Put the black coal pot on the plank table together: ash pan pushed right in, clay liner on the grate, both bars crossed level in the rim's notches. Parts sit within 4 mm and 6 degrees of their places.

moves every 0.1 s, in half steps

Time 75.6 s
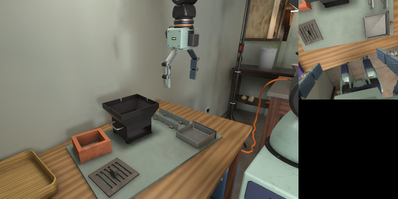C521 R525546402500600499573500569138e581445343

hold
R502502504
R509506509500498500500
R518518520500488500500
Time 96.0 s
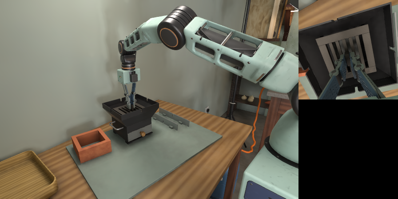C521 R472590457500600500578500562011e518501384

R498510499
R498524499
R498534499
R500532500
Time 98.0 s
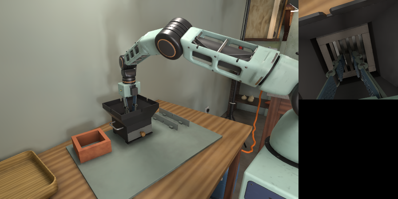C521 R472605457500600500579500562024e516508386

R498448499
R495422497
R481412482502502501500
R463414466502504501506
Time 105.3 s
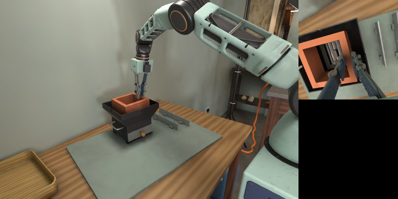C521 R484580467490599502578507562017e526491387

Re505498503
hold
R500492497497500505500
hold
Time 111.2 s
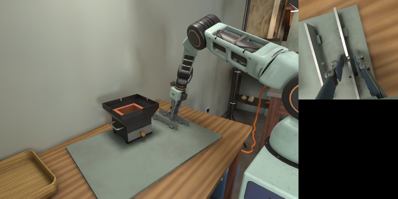C521 R532622496484597518578501562028e544504411

R500502500
R500502500500500500472
hold
hold
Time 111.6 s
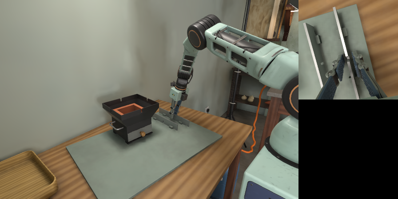C521 R532623496484597518578501562019e545504411

hold
hold
hold
hold
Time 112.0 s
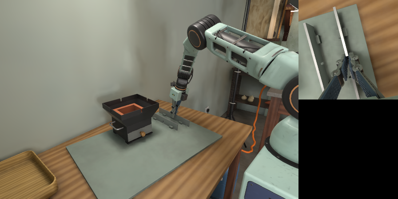C521 R532623496484597518578501562006e545504411

hold
R500490500
R500474500
R499442502500498500500
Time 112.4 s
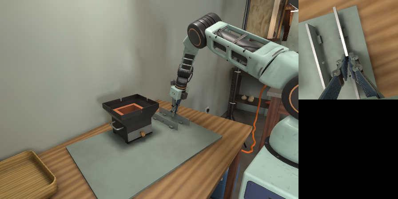C521 R532620495484597518578501563006e545503410

R497414498501494498500
R492394494500490500500
R484390488500484500500
R471394482500476500500e499450467
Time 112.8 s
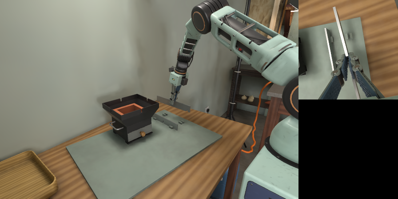C521 R530598494483597516571501570006e546491405

R457402474500472500500
R446410466500468500500
R435418461500464500500
R435432461500464500500
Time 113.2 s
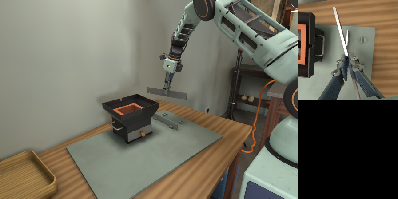C521 R517579486479597512551501586006e545482397

R435440461500462500500
R441452463499464502500
R441458463499462502500
R446472466500462500500
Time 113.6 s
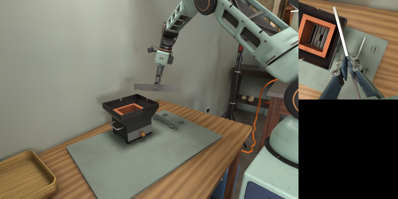C521 R504570478477597505525501597006e544479393

R446478466500464500500
R446486466499464502500
R447492467499462502500
R449498468500462500500e480514501
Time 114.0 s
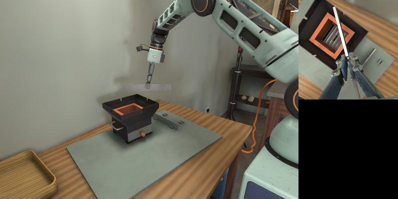C521 R493568471477597498496501600006e542480393

R449502468500464500500
R449504468500464500500
R452506471499464502500
R454508472499464502500
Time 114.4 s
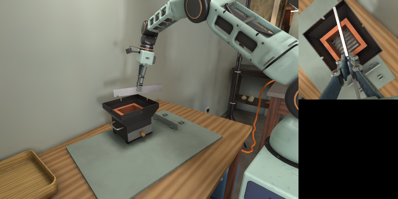C521 R482569464478597491469502595006e538484393

R455510473502462501500
R459510475500464500500
R463510476499466502500
R476514485499470502500
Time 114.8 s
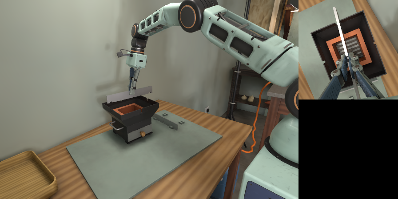C521 R473572459481597485444502583006e534491395

R487516494500478500500
R494514498500488500500
R498508499
R501502498
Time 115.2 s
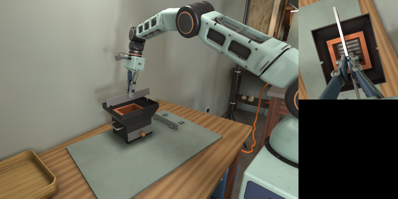C521 R472575458482597484438502578006e533495397

hold
hold
hold
R503502500500500503500
R506508499502498504500
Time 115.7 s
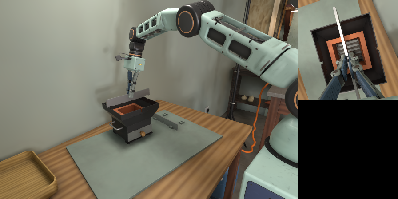C521 R472576458481597484438501578006e533494397

R506514499
R503518500500500503500
R501522498
R501522498
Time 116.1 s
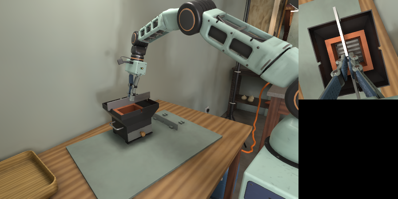C521 R473580458480597485438499578006e533493397

R498518499
R500516500
R500510500
R501506498
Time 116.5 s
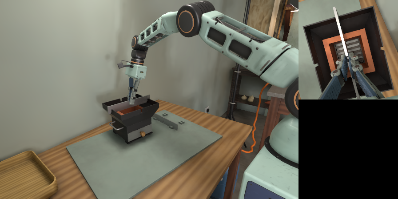C521 R472584458480597485438499578006e533494397

hold
hold
R500502500500500500512
hold
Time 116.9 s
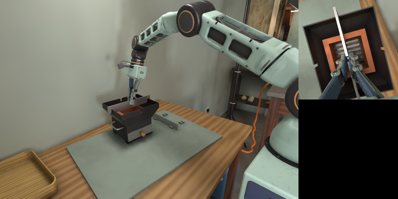C521 R472585458479597485438499578006e533494397

hold
hold
R500496500
R500486500
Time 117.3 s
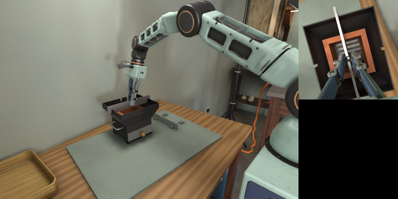C521 R472585458479597485438499578018e533494397

R500470500
R502456501500502500500
R508456503500508500500
R521472508500516500500e505476486
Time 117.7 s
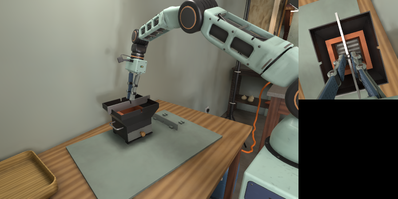C521 R473577458479597486440499580018e534491396

R537486517500524500510e511472488
R553492523498532499500
R564492528500536500500
R568494529500536500500
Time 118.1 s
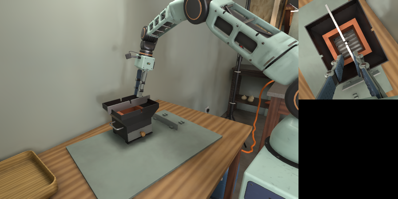C521 R483574463476597490459499591028e538484394

R568494529500536500500
R568498529498536499500
R568500529498536499500
R565504526500538500500
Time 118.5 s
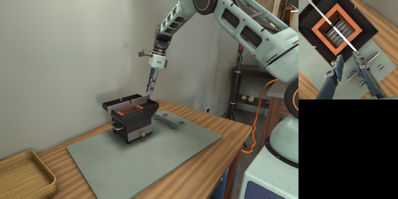C521 R496574468475597495482500598028e544479393

R557510523500538500500
R551518522501536498500
R547524521501536498500
R540530516500536500500e496502499
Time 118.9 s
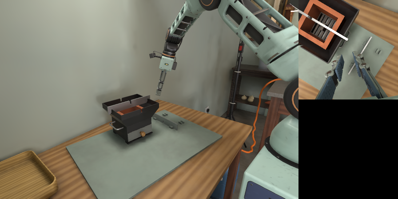C521 R510577474475597504514500599028e547476392

R534536514500536500500
R528542513500536500500
R526546511500536500500
R522550511500536500500
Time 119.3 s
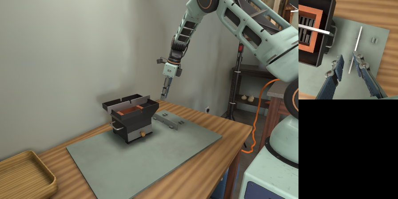C521 R517586477477597510540500592028e545478393

R516554509500536500500
R514560505500536500500
R511562505501536498500
R508564503501536498500
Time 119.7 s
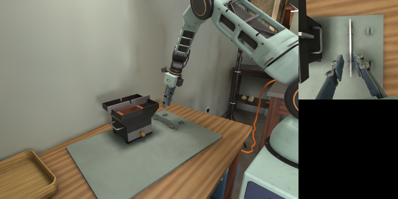C521 R520599478480597516564501577028e542482395

R503560502500532500500
R502550501500526500500e475530504
R503536500500516500500e482522502
R500520500500506500500
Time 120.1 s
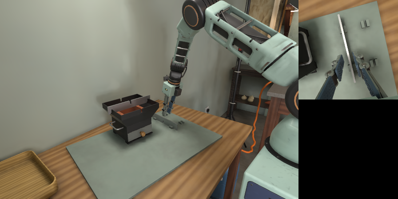C521 R520610479484597519578501563028e537489396

R500508500
hold
hold
hold
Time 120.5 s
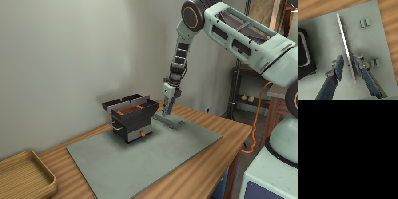C521 R520611479484597519578501563028e536489396

R500506500
R500514500
R497530500500502500500
R497542500499502502500
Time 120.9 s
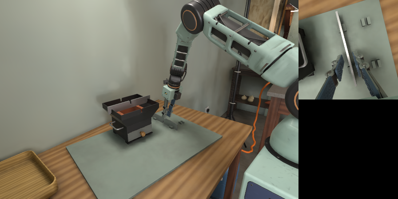C521 R520615479484597519578501562028e536491397

R498544499
R502536501500500500500
R499522502
R500512500
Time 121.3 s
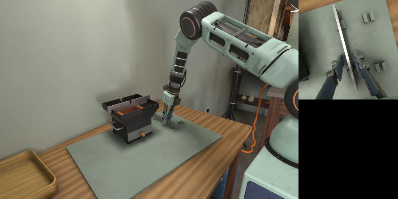C521 R520623479484597518578501562028e536496401

R500504500
hold
R500500500500500500472
hold
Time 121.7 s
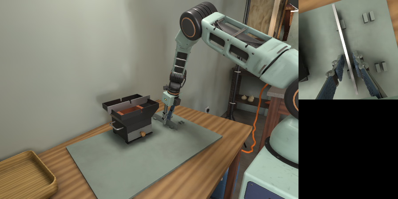C521 R520623479484597518578501562021e536496401

hold
hold
hold
hold
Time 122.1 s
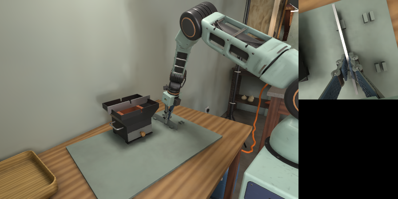C521 R520623479484597518578501562005e536496401

hold
hold
R500490500
R500474500
R499444502
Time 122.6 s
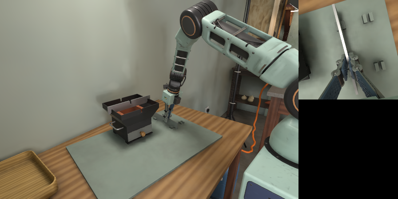C521 R520620479484597518578501562005e536495400

R498416499
R497398498e499450463
R493392495
R486392492
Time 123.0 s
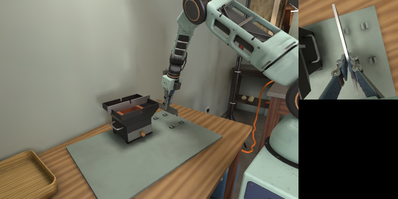C521 R519601478484597518578501562005e537484392

R481392489
R471398482
R457402477
R446410469
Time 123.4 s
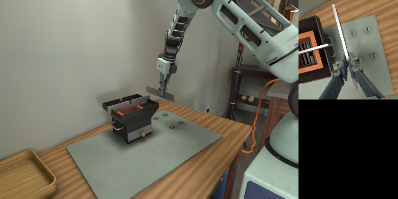C521 R512577474484597518578501562005e537475383

R437418465e486476451
R427432458
R421448456
R414470451
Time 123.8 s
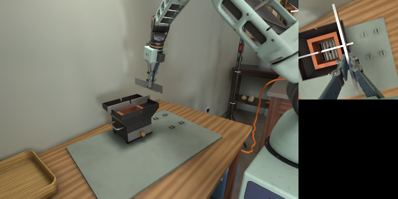C521 R498564466485597518578501562005e534471373

R411494449
R411516449
R420526453
R447530467e471518482
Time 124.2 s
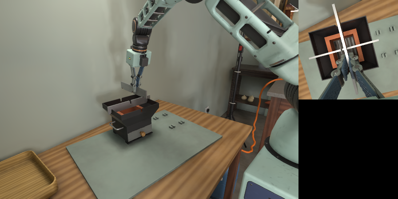C521 R478568454485597518578501562005e527473367

R470528481
R487520494
R498510499
hold
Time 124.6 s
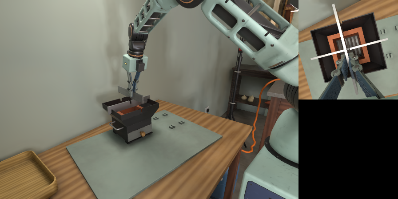C521 R475572452485597518578501562005e524476365

hold
R500498500
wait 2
R501504498502500501500
R501512498
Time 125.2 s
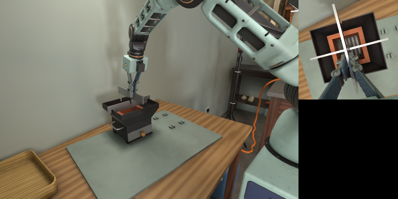C521 R475573452484597518578501562005e524476366

R501520498
R502522501
R502524501
R502524501
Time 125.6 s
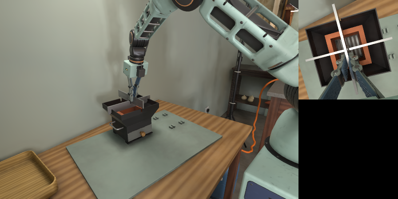C521 R475578453484597518578501562005e523478366

R500524500
R501522498
R500520500
R501518498
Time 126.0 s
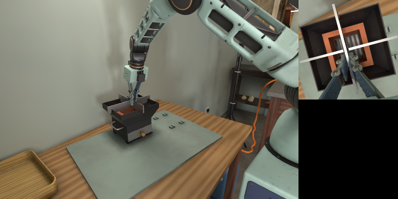C521 R475583452484597518578501562005e522479367

R500512500
R500506500
R500502500
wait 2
R500498500
hold
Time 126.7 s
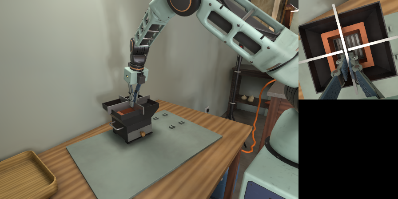C521 R476585453484597518578501562005e522480368

hold
hold
R500500500500500500512
hold
hold
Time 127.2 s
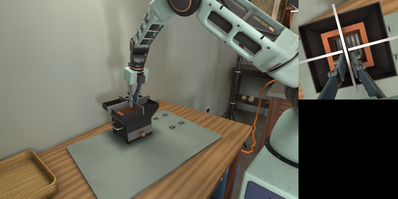C521 R476585453484597518578501562018e522480368

hold
R500498500
R500492500
R500480500
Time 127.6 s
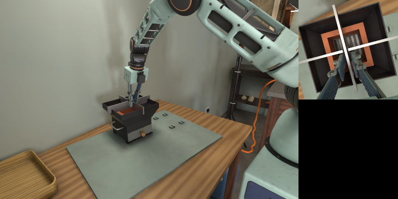C521 R476584453484597518578501562018e522480368

R498458499
R502440497
R511436491
R523442477
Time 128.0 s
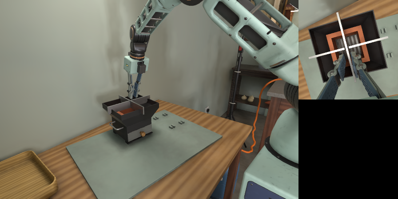C521 R477572451484597519578501562018e525475365

R539450459
R546456449500500500540
R541468456500500500540
R530480468498500499540e523472467
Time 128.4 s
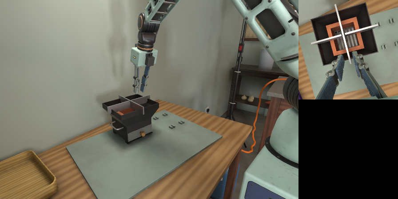C521 R486563441484597519578501562032e534464356

R518490481498502499540e509488480
R509496491500500497532
hold
R500498500500500500500
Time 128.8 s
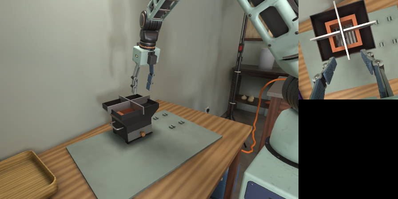C521 R488562440484597519578500562070e536462354

hold
R500500500
hold
hold
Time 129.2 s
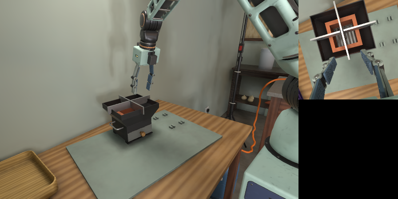C521 R488562440484597519578501562070e536462354

hold
hold
hold
hold
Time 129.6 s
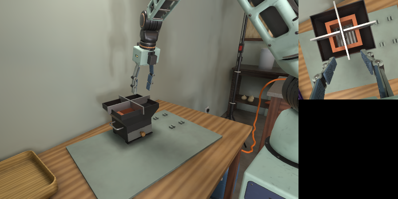C521 R488562440484597519578501562070e536462354

done
